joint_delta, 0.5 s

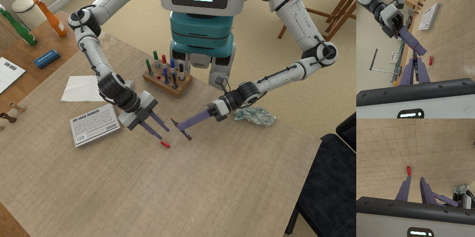R joints 84 29 -85 74 102 -64 -15, 589 -48 942, 13 50 -86, -84 51 17, 29. L joints 51 48 -68 106 66 -13 -64, 564 23 976, 56 -79 -24, -52 -11 -85, 12. Torso joints 367. Camera 815 112 1598, -41 -16 -90, -23 97 -7

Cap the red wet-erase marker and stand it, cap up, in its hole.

R488464490456461528368500 L500500500501499501501488
